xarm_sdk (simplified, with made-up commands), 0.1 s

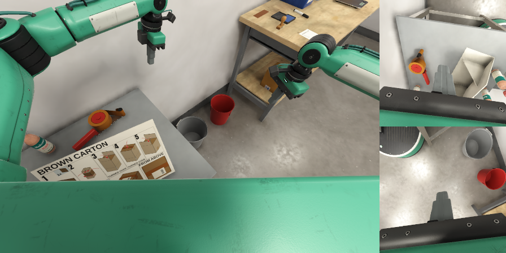R 519 -327 302, 0 13 -99, 94 33 5, 0. L 676 144 366, -10 21 -97, -81 -59 -4, 0. Base. Head -1 59. Camera 124 -2 783, 51 -1 -86, -2 -100 0
right.set_servo_cartesian([518.6, -327.0, 301.6, 177.3, -7.1, 109.4])
right.set_gripper_position(0)
left.set_servo_cartesian([676.5, 143.8, 365.5, -177.4, 13.5, -53.3])
left.set_gripper_position(0)
base.move(0.0, 0.0, 0.0)
head.move(-1.0, 59.3)

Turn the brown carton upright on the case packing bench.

right.set_servo_cartesian([518.5, -328.6, 301.1, 177.3, -7.2, 109.4])
left.set_servo_cartesian([676.3, 142.2, 365.6, -177.3, 13.5, -53.3])
base.move(-0.1, 0.3, 0.2)
